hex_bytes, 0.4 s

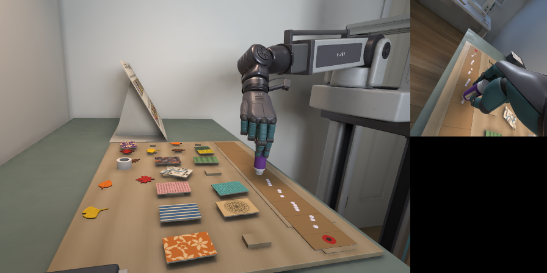R 139 166 530, 1 100 0, -1 0 -100, 19, tips 15 27 122, 24 62 123, 6 60 122, -8 28 64, -17 31 57. Base. Camera 1100, 1 26 97, 100 -5 0

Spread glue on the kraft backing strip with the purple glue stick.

7FB8A1735800800800F5E8017C481980081A80D80181780F800800800800800800800800800
